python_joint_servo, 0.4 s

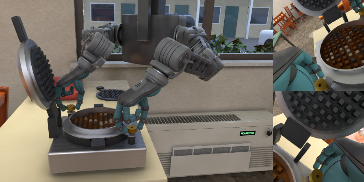R joints 89 -14 -85 31 48 -95 94, 696 13 967, 0 0 -100, 62 -78 0, 30, tips 16 24 124, 24 69 125, 6 69 125, -10 41 62. L joints 72 27 -42 49 71 -75 -33, 740 271 971, 0 0 -100, -74 67 0, 30, tips 15 -24 124, 24 -69 125, 7 -69 126, -10 -40 66. Torso joints 282. Base. Camera 1285 556 1261, -85 -43 -29, -45 89 2
right.servo_j([1.555, -0.241, -1.488, 0.544, 0.844, -1.660, 1.646])
right.gripper.move(0.030)
right.move_thumb(0.016, 0.024, 0.124)
right.move_index(0.024, 0.069, 0.125)
right.move_middle(0.006, 0.069, 0.125)
right.move_ring(-0.010, 0.041, 0.062)
left.servo_j([1.256, 0.478, -0.727, 0.850, 1.231, -1.312, -0.584])
left.gripper.move(0.030)
left.move_thumb(0.015, -0.024, 0.124)
left.move_index(0.024, -0.069, 0.125)
left.move_middle(0.007, -0.069, 0.126)
left.move_ring(-0.010, -0.040, 0.066)
torso.move(0.282)
base.move(0.000, 0.000, 0.000)

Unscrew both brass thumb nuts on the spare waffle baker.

right.servo_j([1.554, -0.227, -1.487, 0.569, 0.843, -1.659, 1.642])
right.gripper.move(0.024)
right.move_thumb(0.015, 0.024, 0.124)
right.move_index(0.024, 0.062, 0.125)
right.move_middle(0.006, 0.062, 0.126)
right.move_ring(-0.010, 0.040, 0.066)
left.servo_j([1.251, 0.483, -0.731, 0.870, 1.217, -1.307, -0.547])
left.gripper.move(0.010)
left.move_thumb(0.015, -0.029, 0.124)
left.move_index(0.024, -0.063, 0.125)
left.move_middle(0.007, -0.063, 0.126)
